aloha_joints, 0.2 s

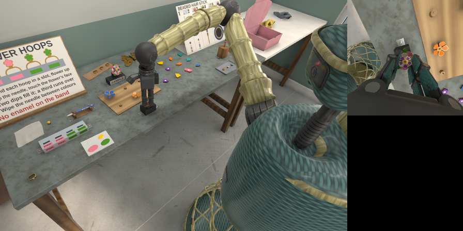R joints 145 58 48 124 -65 -82 36, 570 -281 76, 0 -1 -100, 31 -95 1, 28. Torso joints 403. Base. Camera 391 396 706, 5 -69 -72, -99 -15 7
[2.526, 1.007, 0.831, 2.171, -1.132, -1.427, 0.633, 0.25, 0.403, 0.000, 0.000, 0.000]

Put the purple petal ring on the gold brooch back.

[2.522, 1.009, 0.825, 2.178, -1.137, -1.420, 0.635, 0.22, 0.403, 0.000, 0.000, 0.000]
